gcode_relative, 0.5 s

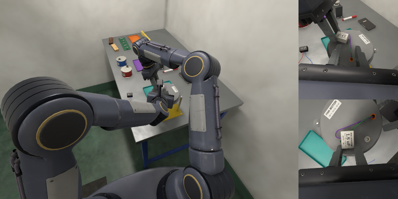R 554 -205 179, -25 -28 -93, -76 65 1, 27. L 461 -206 212, 78 -42 -47, -47 -88 0, 32. Camera 47 -22 701, 61 -17 -77, -27 -96 0

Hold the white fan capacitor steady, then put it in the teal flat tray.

T1 G91 G1 X-1.1 Y1.3 Z1.6 A0.0 B0.0 C0.0 S0.0
